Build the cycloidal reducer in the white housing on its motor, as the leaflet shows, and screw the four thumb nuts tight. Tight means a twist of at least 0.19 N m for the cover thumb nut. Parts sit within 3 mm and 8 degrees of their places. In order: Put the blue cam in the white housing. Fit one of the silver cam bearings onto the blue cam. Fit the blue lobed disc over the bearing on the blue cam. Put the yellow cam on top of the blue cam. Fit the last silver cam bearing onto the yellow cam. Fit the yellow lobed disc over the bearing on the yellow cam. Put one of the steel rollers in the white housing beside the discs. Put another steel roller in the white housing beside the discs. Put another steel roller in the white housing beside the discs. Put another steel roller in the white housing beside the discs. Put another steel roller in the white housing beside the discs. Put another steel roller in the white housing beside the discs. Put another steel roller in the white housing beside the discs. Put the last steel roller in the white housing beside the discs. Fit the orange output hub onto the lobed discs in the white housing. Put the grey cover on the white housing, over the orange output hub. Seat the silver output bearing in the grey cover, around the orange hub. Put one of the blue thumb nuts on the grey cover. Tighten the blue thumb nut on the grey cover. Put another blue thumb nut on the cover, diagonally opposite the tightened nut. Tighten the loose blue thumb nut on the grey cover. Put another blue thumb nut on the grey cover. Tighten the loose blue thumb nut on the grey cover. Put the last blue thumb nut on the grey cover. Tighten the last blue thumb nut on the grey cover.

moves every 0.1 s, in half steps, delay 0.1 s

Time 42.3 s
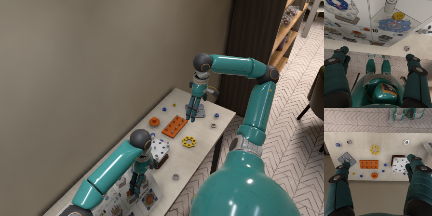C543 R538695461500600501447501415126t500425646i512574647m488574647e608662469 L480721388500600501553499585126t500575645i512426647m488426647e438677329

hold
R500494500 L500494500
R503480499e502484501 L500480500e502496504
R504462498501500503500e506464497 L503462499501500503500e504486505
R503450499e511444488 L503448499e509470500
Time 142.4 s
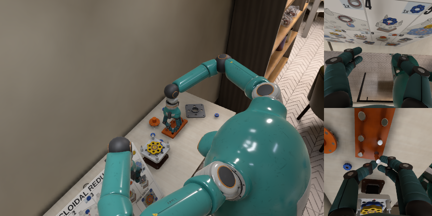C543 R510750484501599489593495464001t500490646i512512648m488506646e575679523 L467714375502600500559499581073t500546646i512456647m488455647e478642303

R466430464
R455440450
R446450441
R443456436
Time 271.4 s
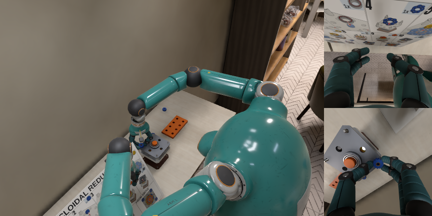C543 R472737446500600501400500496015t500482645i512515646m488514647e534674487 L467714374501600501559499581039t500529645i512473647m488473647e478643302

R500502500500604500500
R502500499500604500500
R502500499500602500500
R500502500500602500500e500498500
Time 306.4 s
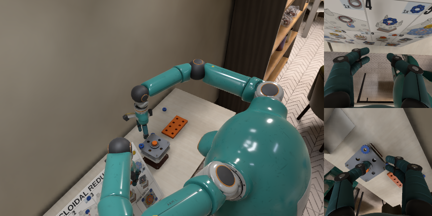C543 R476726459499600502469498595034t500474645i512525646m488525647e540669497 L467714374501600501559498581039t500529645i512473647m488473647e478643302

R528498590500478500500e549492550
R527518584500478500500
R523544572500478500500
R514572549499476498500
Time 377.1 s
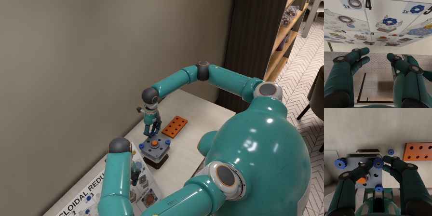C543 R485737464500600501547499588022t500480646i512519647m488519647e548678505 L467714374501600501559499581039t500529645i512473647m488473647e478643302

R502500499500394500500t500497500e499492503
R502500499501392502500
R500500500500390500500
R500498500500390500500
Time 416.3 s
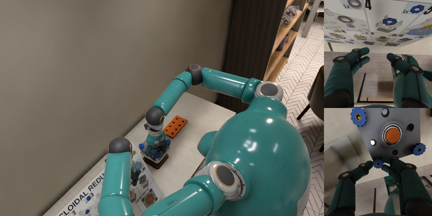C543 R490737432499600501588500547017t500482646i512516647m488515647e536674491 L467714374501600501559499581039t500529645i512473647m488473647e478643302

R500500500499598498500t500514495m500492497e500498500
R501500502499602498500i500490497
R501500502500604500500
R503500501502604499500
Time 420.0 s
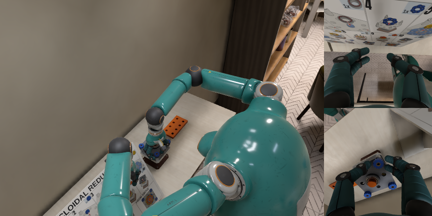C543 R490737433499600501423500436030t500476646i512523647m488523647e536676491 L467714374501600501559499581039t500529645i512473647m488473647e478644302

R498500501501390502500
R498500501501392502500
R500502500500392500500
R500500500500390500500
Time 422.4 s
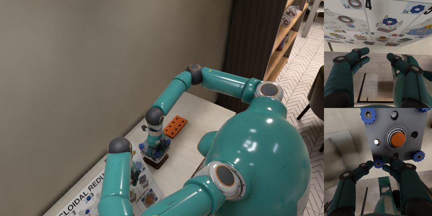C543 R490737432499600501570500571018t500481647i512516648m488516647e536673491 L467714374501600501559499581039t500529645i512473647m488473647e478643302

R500502500500518500500t500505498i500496498m500498499
R500500500500542500500t500511497i500494498m500496498
R500500500500568500500t500515495i500491497m500494497
R500500500500588500500i500490497m500492497
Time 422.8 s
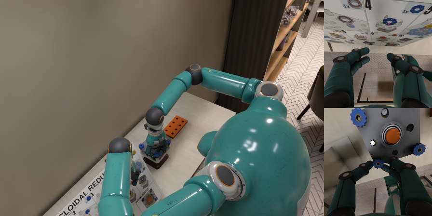C543 R490737432499600501589500546016t500482646i512515647m488515647e536673491 L467714374501600501559499581039t500529645i512473647m488473647e478643302

R500500500500598500500
R501500502500602500500e500498500
R501500502499604498500
R500500500499604498500
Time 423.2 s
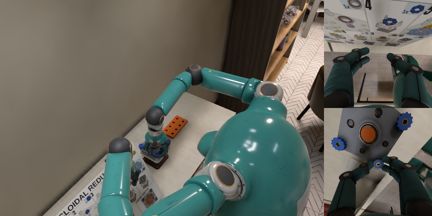C543 R490737433499600501598501483016t500482646i512515647m488515647e536674491 L467714374501600501559499581039t500529645i512473647m488473647e478643302

R502500499500604500500
R502500499500604500500
R502500499499604498500e500498500
R502500499499604498500
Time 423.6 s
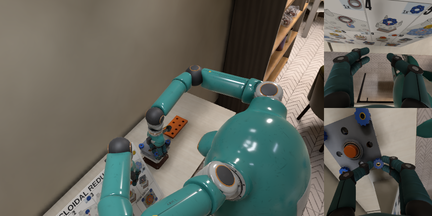C543 R490737433499600501557501418016t500482646i512515647m488515647e536675491 L467714374501600501559499581039t500529645i512473647m488473647e478643302

R502500499500604500500
R502500499500602500500
R502500499499602498500
R502500499499604498500e500498500
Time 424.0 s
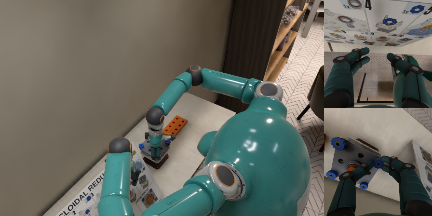C543 R490737433499600501484501401016t500482646i512515647m488515647e536675491 L467714374501600501559499581039t500529645i512473647m488473647e478643302

R502500499500604500500
R502498499500604500500
R500498500499604498500
R500500500499604498500
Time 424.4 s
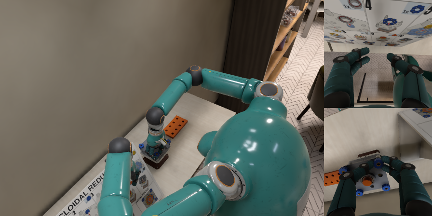C543 R490737433499600501414500450016t500482646i512515647m488515647e536676491 L467714374501600501559499581039t500529645i512473647m488473647e478643302

R501500497500604500500
R499498498500604500500e499498498
R499498498499604498500
R500498500500604500500
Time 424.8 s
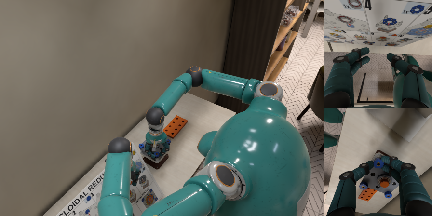C543 R490737433499600500401499516016t500482646i512515647m488515647e536676491 L467714374501600501559499581039t500529645i512473647m488473647e478643302

R500500500500596500500
R500500500500560500500
R500498500500522500500
hold
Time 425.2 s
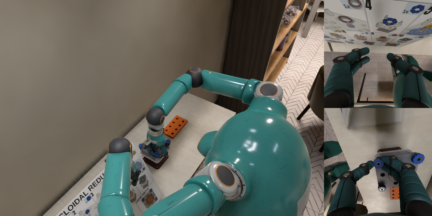C543 R490737432499600501425499566016t500482646i512515647m488515647e536677491 L467714374501600501559499581039t500529645i512473647m488473647e478643302

hold
R500498500500498500500t500509497i500492497m500493498
R500500500500494500500t500503499i500497499m500498499
R500500500500482500500t500499500i500501500m500501500
R500500500500462500500t500498500i500502500m500502500
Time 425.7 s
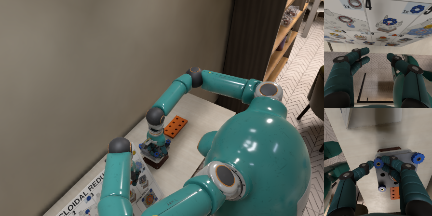C543 R490737433499600501422499563017t500482646i512516647m488516647e536677491 L467714374501600501559499581039t500529645i512473647m488473647e478643302

R500500500500432500500t500497500i500503500m500504500
R500500500500406500500t500496500i500504500m500505500e498490501
R500500500500394500500t500495500i500507500m500506500
R501500502500392500500t500497499i500505499
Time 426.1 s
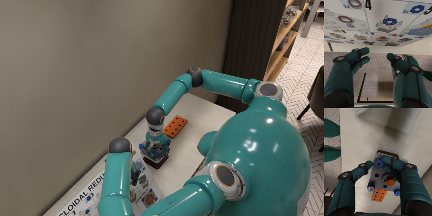C543 R490737432499600500401499512025t500478646i512519648m488520647e536676491 L467714374501600501559499581039t500529645i512473647m488473647e478644302

R501498502501390502500i500503499
R498500501501390502500m500501500
R498500501500392500500e499492498
R500500500500392500500
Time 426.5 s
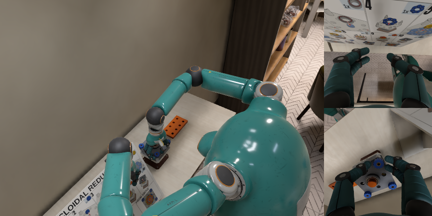C543 R490737433499600501424500435030t500476645i512523647m488523647e536675491 L467714374501600501559499581039t500529645i512473647m488473647e478644302

R500500500501390502500
R500502500501390502500
R500500500500390500500
R500500500500392500500e499492498
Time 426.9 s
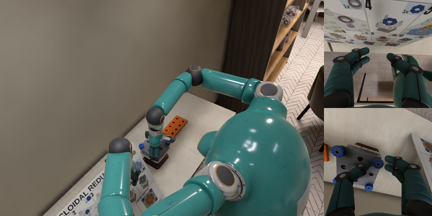C543 R490737433499600501495501400030t500476645i512523647m488523647e536675491 L467714374501600501559499581039t500529645i512473647m488473647e478644302

R499500498500392500500
R497500499501390502500
R500500500501390502500
R500500500500392500500
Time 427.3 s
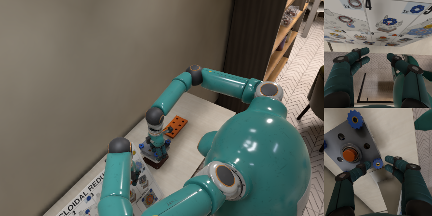C543 R490737433499600501570501429030t500476645i512523647m488523647e536674491 L467714374501600501559499581039t500529645i512473647m488473647e478643302

R500500500500392500500e500492500
R499500498500390500500
R499498498501390502500
R502500499498392501500
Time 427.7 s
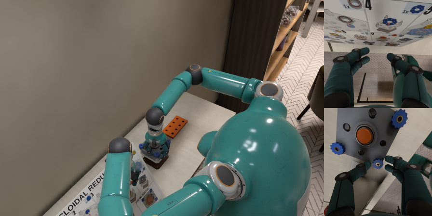C543 R490737433499600501600501503030t500476645i512523647m488523647e536673491 L467714374501600501559499581039t500529645i512473647m488473647e478643302

R502500499498392501500
R500500500501398502500e500492500
R500500500501436502500
R500500500500476500500
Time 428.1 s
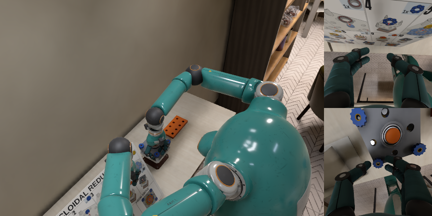C543 R490737432499600501575500566030t500476645i512523647m488523647e536673491 L467714374501600501559499581039t500529645i512473647m488473647e478643302

hold
hold
R500500500500502500500t500503500i500496500m500495500
R500500500500504500500t500504500i500495500m500494500
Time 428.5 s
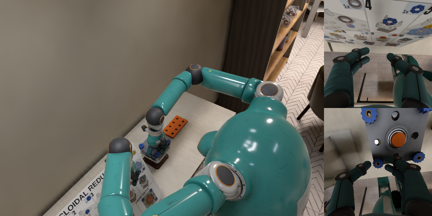C543 R490737432499600501567500574030t500476645i512523647m488523647e536673491 L467714374501600501559499581039t500529645i512473647m488473647e478643302

R500500500500504500500i500495500
R498500501500506500500t500504501i500495500m500494500
R498500501500510500500t500504501i500495500m500494500
R500500500500518500500t500505500i500495500m500494500
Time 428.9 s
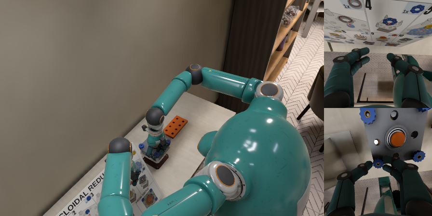C543 R490737433499600501571500571020t500480646i512518647m488517647e536673491 L467714374501600501559499581039t500529645i512473647m488473647e478643302

R500500500500542500500t500500499i500495500m500499500
R500500500500568500500t500505498i500497499m500496498
R500500500499588498500t500509497i500495498m500493497
R500500500499598498500t500510497
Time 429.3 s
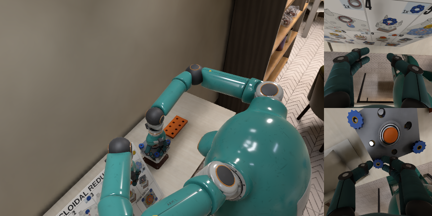C543 R490737433499600501592501539017t500481646i512515647m488515647e536674491 L467714374501600501559499581039t500529645i512473647m488473647e478643302

R500500500502602499500i500495498e499496498
R500500500502604499500
R500500500500604500500t500509497i500494498m500493498
R500500500499604498500t500510496i500493497m500492497
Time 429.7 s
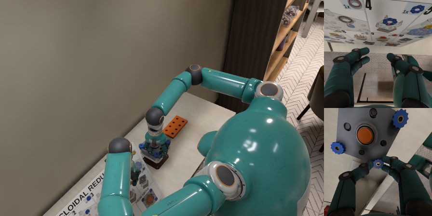C543 R490737433499600501593501464016t500482646i512515647m488515647e536674491 L467714374501600501559499581039t500529645i512473647m488473647e478643302

R500500500499604498500t500511496i500492497m500491497
R500500500500604500500t500512496e501496502
R502498499500604500500t500508498i500495498m500493498
R502498499500604500500t500509497i500494498m500493497
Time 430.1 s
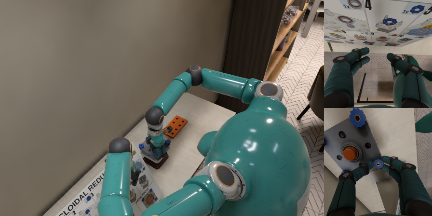C543 R490737433499600501549501413016t500482645i512515647m488515647e536674491 L467714374501600501559499581039t500529645i512473647m488473647e478643302

R500500500499604498500t500510496i500493497m500492497
R500500500499604498500t500511496m500491497
R502500499500604500500
R502498499500604500500t500508497i500494498m500494498e500498500
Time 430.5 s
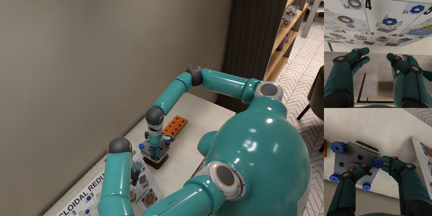C543 R490737433499600501464500407016t500482646i512515646m488515647e536676491 L467714374501600501559499581039t500529645i512473647m488473647e478643302

R500498500499604498500t500509497m500493497
R500500500499604498500i500493498m500492497
R502500499500604500500i500494498m500493497
R502498499500604500500t500508497
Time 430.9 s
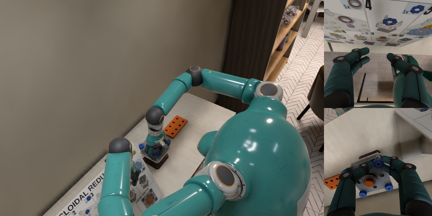C543 R490737433499600501409500459016t500482646i512515647m488515647e536676491 L467714374501600501559499581039t500529645i512473647m488473647e478643302

R500498500500604500500e499498498
R499498498499604498500t500510496i500493497m500491497
R499498498499604498500t500509497m500493498
R500500500500596500500t500508497i500494498
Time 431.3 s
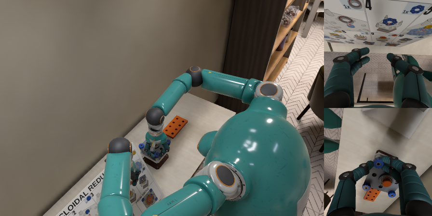C543 R490737433500600500406499535016t500482646i512515647m488515647e536677491 L467714374501600501559499581039t500529645i512473647m488473647e478643302

R500498500500560500500
R500498500500522500500
hold
hold
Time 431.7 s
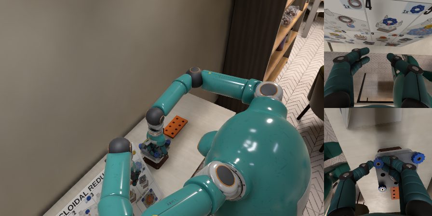C543 R490737432499600501425499566016t500482646i512516647m488515647e536678491 L467714374501600501559499581039t500529645i512473647m488473647e478643302

R500498500500498500500t500506498i500495498m500495498
R500498500500494500500t500502499i500498499m500498499
R500498500500482500500t500499500i500501500m500501500
R500500500500464500500t500498500i500502500m500502500
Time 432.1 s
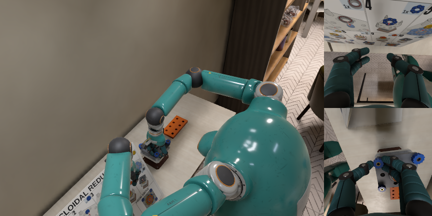C543 R490737433499600501421499561018t500481646i512516647m488516647e536677491 L467714374501600501559499581039t500529645i512473647m488473647e478643302

R500500500500432500500t500497500i500503500m500504500e498490501
R500500500500406500500t500496500i500504500m500505500
R501500502501394502500t500495500i500505500m500507500
R501500502501390502500t500497500m500505500
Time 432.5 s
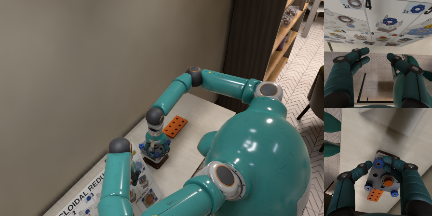C543 R490737433499600501401499513025t500478646i512520647m488520647e536676491 L467714374501600501559499581039t500529645i512473647m488473647e478644302

R500500500500390500500t500499500
R500500500500390500500e499492498
R498500501500392500500m500500499
R498500501500392500500
